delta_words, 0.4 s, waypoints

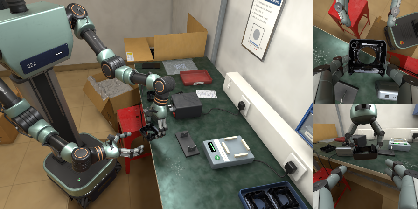R -108 700 583, 80 23 56, 58 -2 -82, 90, tips 0 -54 145, 12 53 147, -12 53 147. L -18 689 643, -20 96 -18, -57 4 82, 74, tips 0 49 145, 12 -43 147, -12 -42 147. Camera 773, -1 64 77, 100 1 0

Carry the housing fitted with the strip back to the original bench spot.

R left 92 up 8 away 18 tipaway 1 open 1t500499500i500500500m500501500 L right 13 up 25 away 94 tipnear 4 tipright 6 close 15t500482499i500515499m500515499
